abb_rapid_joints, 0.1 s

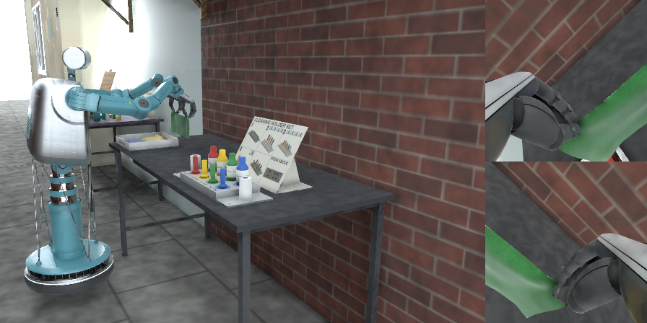R joints 85 4 -39 59 26 -89 30, 700 -101 216, -1 0 -100, 100 0 -1, 1, tips 17 41 122, 21 58 125, 4 57 124. L joints 88 7 -47 59 33 -87 34, 700 99 216, -1 0 -100, -100 0 1, 0, tips 17 -42 123, 21 -58 125, 4 -55 124. Torso joints 248. Base. Camera -300 -2520 532, 48 85 -22, 87 -49 0
T_ROB_R: MoveAbsJ [85.4,4.2,-39.3,58.9,26.1,-89.2,30.1], vmax, fine, tool0;
T_ROB_R: g_MoveTo 1.1;
T_ROB_R: Set_thumb [16.6,41.3,122.2];
T_ROB_R: Set_index [21.1,58.1,124.7];
T_ROB_R: Set_middle [4.1,56.8,124.0];
T_ROB_L: MoveAbsJ [88.1,6.6,-46.5,58.5,32.8,-87.2,33.7], vmax, fine, tool0;
T_ROB_L: g_MoveTo 0.0;
T_ROB_L: Set_thumb [16.6,-41.8,122.6];
T_ROB_L: Set_index [21.1,-57.6,124.9];
T_ROB_L: Set_middle [4.4,-54.6,123.9];
Set_torso [248.4];
Set_base [0.0,0.0,0.0];

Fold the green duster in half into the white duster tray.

T_ROB_R: MoveAbsJ [85.4,4.2,-39.3,58.9,26.1,-89.1,30.1], vmax, fine, tool0;
T_ROB_R: g_MoveTo 0.0;
T_ROB_R: Set_thumb [17.8,59.9,113.9];
T_ROB_R: Set_index [20.2,43.2,118.6];
T_ROB_R: Set_middle [4.4,51.0,121.1];
T_ROB_L: MoveAbsJ [88.2,6.5,-46.6,58.4,32.8,-87.2,33.7], vmax, fine, tool0;
T_ROB_L: Set_thumb [18.2,-61.3,113.8];
T_ROB_L: Set_index [19.8,-41.5,118.2];
T_ROB_L: Set_middle [4.6,-48.3,120.9];
Set_base [-26.1,55.8,0.1];
